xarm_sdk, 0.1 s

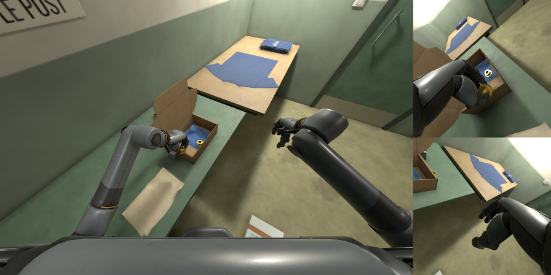R 472 -295 236, 2 0 -100, 99 -14 2, 50, tips 17 13 124, 27 80 125, 6 80 124, -16 80 121. L 485 121 139, 1 -1 -100, -85 53 -1, 21, tips 17 -29 123, 25 -66 125, 6 -66 124, -14 -61 121. Base. Head 0 52. Camera 125 0 686, 61 0 -79, 0 -100 0
right.set_servo_cartesian([472.2, -294.9, 235.7, 179.1, -0.3, 81.8])
right.set_gripper_position(442)
right.move_thumb(16.8, 13.5, 123.8)
right.move_index(26.5, 79.7, 124.6)
right.move_middle(5.6, 80.0, 124.5)
right.move_ring(-15.6, 80.2, 121.0)
left.set_servo_cartesian([485.0, 120.6, 138.6, -179.2, 0.0, -122.0])
left.set_gripper_position(182)
left.move_thumb(17.3, -28.7, 122.9)
left.move_index(25.2, -65.6, 124.6)
left.move_middle(5.6, -65.9, 124.1)
left.move_ring(-13.9, -61.3, 120.8)
base.move(0.0, 0.0, 0.0)
head.move(0.0, 52.1)

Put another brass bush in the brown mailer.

right.set_servo_cartesian([472.1, -294.8, 235.7, 179.1, -0.4, 81.8])
right.set_gripper_position(446)
right.move_thumb(16.9, 13.0, 123.6)
right.move_index(26.4, 79.8, 124.6)
right.move_middle(5.6, 80.2, 124.4)
right.move_ring(-16.0, 80.6, 120.9)
left.set_servo_cartesian([519.0, 97.5, 138.8, -177.8, -0.3, -122.5])
left.set_gripper_position(49)
left.move_thumb(20.3, -48.6, 116.3)
left.move_index(24.2, -52.0, 120.1)
left.move_middle(5.6, -58.8, 121.5)
left.move_ring(-14.1, -61.7, 120.8)
